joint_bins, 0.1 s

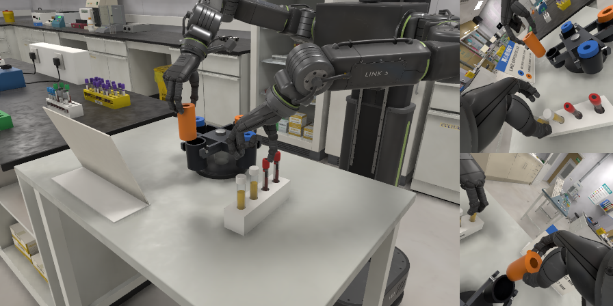R joints 108 24 -111 76 84 -52 43, 663 -80 1003, 1 0 -100, 97 25 1, 36, tips 13 13 104, 20 62 105, 6 61 105, -8 36 48, -18 35 43. L joints 90 33 -92 66 110 -56 -33, 644 127 945, 0 0 -100, -50 87 0, 53, tips 12 -6 104, 20 -72 105, 6 -72 105, -8 -34 55, -17 -32 50. Torso joints 673. Base. Camera 1102 586 1241, -59 -69 -41, -75 66 -1

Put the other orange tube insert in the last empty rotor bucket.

128 130 128 132 125 128 131 66 128 128 128 128 128 128 128 128 128 128 128 128 128 128 128 128 128 128 128 128 128 128 167 128 128 128 128 128 128 128 128 128 128 128 128 128 128 128 128 128 128 128
